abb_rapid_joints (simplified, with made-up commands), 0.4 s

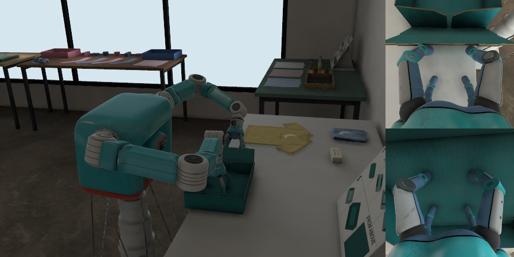R joints 84 23 -75 104 -98 89 -127, 364 0 15, 0 0 -100, 73 69 0, 92, tips 0 -53 123, 53 0 123, 0 53 123, -53 0 123. L joints 37 91 -48 114 -47 55 -121, 375 303 46, 0 -71 -70, -69 -51 51, 80, tips 0 46 123, 46 0 123, 0 -47 123, -47 0 123. Torso joints 347. Base. Camera 689 -1294 781, -28 89 -35, 96 28 -4
T_ROB_R: MoveAbsJ [84.5,23.4,-74.8,103.6,-98.0,88.6,-127.2], v10, fine, tool0;
T_ROB_R: g_MoveTo 92.0;
T_ROB_R: Set_thumb [0.0,-52.5,122.9];
T_ROB_R: Set_index [53.1,0.0,123.0];
T_ROB_R: Set_middle [0.0,52.8,122.6];
T_ROB_R: Set_ring [-53.1,0.0,123.1];
T_ROB_L: MoveAbsJ [37.5,91.2,-47.9,113.9,-47.2,54.6,-120.7], v10, fine, tool0;
T_ROB_L: g_MoveTo 79.5;
T_ROB_L: Set_thumb [0.0,46.2,123.4];
T_ROB_L: Set_index [46.3,0.0,123.0];
T_ROB_L: Set_middle [0.0,-46.8,123.2];
T_ROB_L: Set_ring [-46.5,0.0,123.0];
Set_torso [346.7];
Set_base [0.0,0.0,0.0];

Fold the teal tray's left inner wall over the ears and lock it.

T_ROB_R: MoveAbsJ [83.9,23.0,-75.7,103.1,-98.7,88.1,-127.3], v20, fine, tool0;
T_ROB_R: g_MoveTo 91.4;
T_ROB_R: Set_thumb [0.0,-52.4,123.0];
T_ROB_R: Set_index [59.5,0.0,123.5];
T_ROB_R: Set_middle [0.0,52.3,122.9];
T_ROB_R: Set_ring [-53.8,0.0,123.9];
T_ROB_L: MoveAbsJ [39.9,91.1,-47.3,116.1,-48.1,54.7,-116.2], v60, fine, tool0;
T_ROB_L: Set_thumb [0.0,46.3,123.4];
T_ROB_L: Set_index [45.9,0.0,123.4];
T_ROB_L: Set_middle [0.0,-45.9,122.4];
T_ROB_L: Set_ring [-46.6,0.0,122.9];
Set_base [0.1,0.0,0.0];
